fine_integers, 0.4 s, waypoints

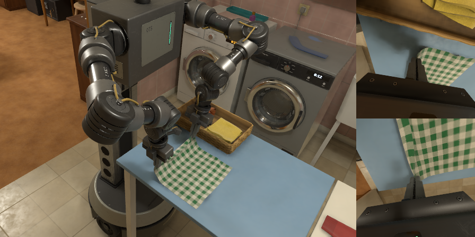R 343 -266 73, -4 10 -99, 100 -8 -5, 2. L 363 -36 74, -6 -19 -98, 99 -9 -5, 2. Base. Camera 769 -894 903, -39 68 -62, 83 55 9
34311,-26578,7322,-22398,-20551,-535,243,36301,-3578,7350,22375,20495,-2670,219,0,0,0

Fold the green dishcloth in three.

36640,-26850,7810,-22409,-20760,-666,316,38494,-3817,7823,22184,20565,-2478,18,2,0,0
